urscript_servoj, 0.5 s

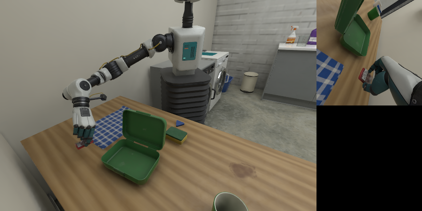R joints 16 65 64 -91 53 104, 502 -577 88, 23 -34 -91, 82 58 -1, 21, tips 14 22 124, 14 70 125, 6 45 63, -10 43 56, -22 42 50. Torso joints 271. Camera 985 -318 486, -87 10 -48, 14 99 -4
servoj([0.2758, 1.1430, 1.1153, -1.5958, 0.9182, 1.8120])
rq_move(200)
set_thumb([0.014, 0.022, 0.124])
set_index([0.014, 0.070, 0.125])
set_middle([0.006, 0.045, 0.063])
set_ring([-0.010, 0.043, 0.056])
set_little([-0.022, 0.042, 0.050])
set_torso([0.271])

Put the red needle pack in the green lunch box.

servoj([0.5876, 0.9359, 1.0054, -1.7118, 1.2801, 1.3846])
rq_move(240)
set_thumb([0.015, 0.034, 0.122])
set_index([0.016, 0.058, 0.122])
set_little([-0.021, 0.041, 0.051])
